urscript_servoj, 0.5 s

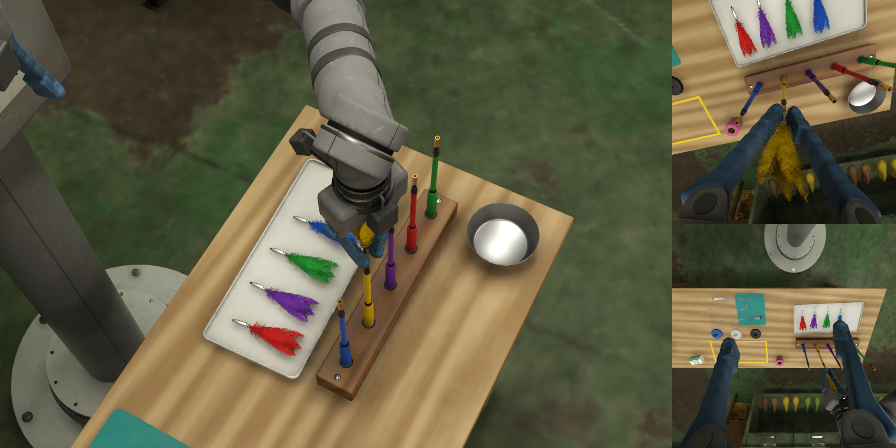R joints 132 30 -78 104 -99 141 -159, 327 -94 545, 0 0 -100, -18 98 0, 124. L joints 88 18 -73 70 -146 133 160, 623 91 267, 0 0 -100, 38 92 0, 5. Camera 900 -373 1292, -28 41 -87, 87 50 -5
servoj([2.2988, 0.5242, -1.3568, 1.8067, -1.7302, 2.4632, -2.7817]) # right
rq_move(0) # right
servoj([1.5432, 0.3084, -1.2776, 1.2295, -2.5497, 2.3157, 2.7986]) # left
rq_move(244) # left

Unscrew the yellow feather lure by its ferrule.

servoj([1.4852, 0.2868, -1.1706, 1.2267, -2.7228, 2.4349, 3.0072]) # left
rq_move(183) # left
